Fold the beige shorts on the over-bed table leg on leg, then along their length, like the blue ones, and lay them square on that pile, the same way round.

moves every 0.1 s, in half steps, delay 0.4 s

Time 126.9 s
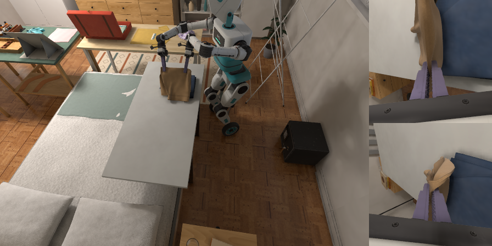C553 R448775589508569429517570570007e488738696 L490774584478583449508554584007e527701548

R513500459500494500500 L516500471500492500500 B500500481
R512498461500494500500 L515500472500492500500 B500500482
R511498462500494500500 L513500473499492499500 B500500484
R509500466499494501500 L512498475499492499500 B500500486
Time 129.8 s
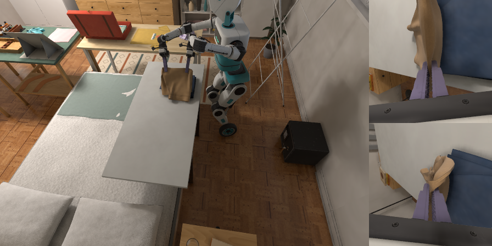C553 R451778593510568428514571569007e497739693 L493778588480582446503556583007e518696555

R502520526497500500500 L504520527496498501500
R502522526497500500500 L504522527
R502524523496500501500 L504524524497500500500
R502526523 L502526523497500500500
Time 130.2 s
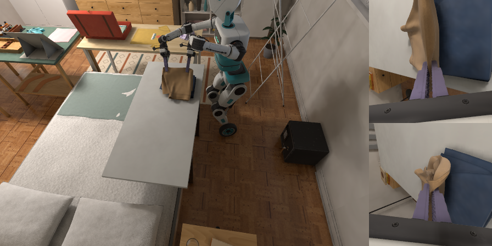C553 R451782598510567426514572568007e498742699 L494782594480581444503557582007e516698562

R502526523497500500500 L502526523497500500500
R501528521496500499500 L504526521497500500500
R502528520494500500500 L502526520496500501500
R503526517 L502524520
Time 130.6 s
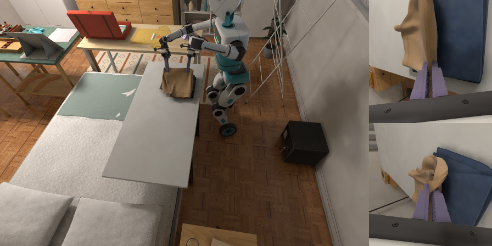C553 R452787604510565425513574566007e500746704 L495787600480579442502560580007e514702570

R503524517497502500500 L504524518497500500500
R501522516496502501500 L503524517497500500500
R501522516496500501500 L501524516497500500500
R501522513497500500500 L503522514499500501500
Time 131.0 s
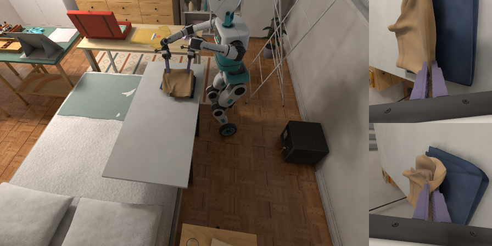C553 R453793608510563423513576564007e503750708 L495793604480577440501562579007e513707578

R503522511497500500500 L503520511499500501500
R500520511497500500500 L503518511497500500500e500524514
R498518510497500500500 L503518511497500500500e500528514
R501516507497500500500 L501516510497500500500
